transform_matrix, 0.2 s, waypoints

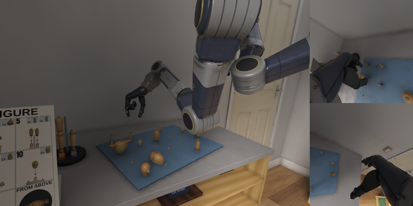R 507 -64 369, 0 0 -100, 100 0 0, 96, tips 15 -12 123, 21 106 124, 4 106 125, -13 107 122, -28 104 102. L 509 355 164, -13 6 -99, -36 -93 0, 23, tips 15 -20 124, 15 -73 126, 6 -43 74, -10 -40 66, -21 -39 60. Base. Camera -250 414 394, 95 -20 -22, -19 -98 4
right matrix: 0.000 1.000 -0.002 0.507 1.000 0.000 -0.002 -0.064 -0.002 -0.002 -1.000 0.369; gripper: 0.096; thumb: 0.015 -0.012 0.123; index: 0.021 0.106 0.124; middle: 0.004 0.106 0.125; ring: -0.013 0.107 0.122; little: -0.028 0.104 0.102
left matrix: 0.922 -0.364 -0.128 0.509 -0.360 -0.931 0.055 0.355 -0.139 -0.005 -0.990 0.164; gripper: 0.023; thumb: 0.015 -0.020 0.124; index: 0.015 -0.073 0.126; middle: 0.006 -0.043 0.074; ring: -0.010 -0.040 0.066; little: -0.021 -0.039 0.060
base: 0.000 0.000 0.000

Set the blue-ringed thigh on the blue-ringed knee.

right matrix: 0.000 1.000 -0.001 0.507 1.000 0.000 -0.001 -0.064 -0.001 -0.001 -1.000 0.369
left matrix: 0.924 -0.358 -0.132 0.517 -0.355 -0.934 0.049 0.311 -0.140 0.002 -0.990 0.150; index: 0.014 -0.073 0.126
